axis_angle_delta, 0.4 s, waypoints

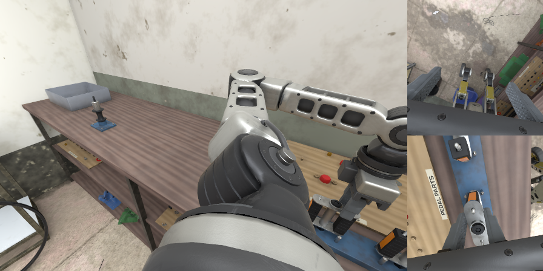R -189 -400 121, 0 0 -100, 29 96 0, 29. L 452 109 357, 0 0 -100, 0 -100 0, 110. Base. Head -74 32. Camera 64 -86 458, 23 -82 -52, -96 -27 0

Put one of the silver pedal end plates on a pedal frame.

right position: -0.2 0.1 -0.2; rotation: 0.55 0.80 -0.23 0.1; gripper: 2.1
left position: 0.0 0.0 0.0
base: 0.0 0.0 0.0
head: 0.1 0.0
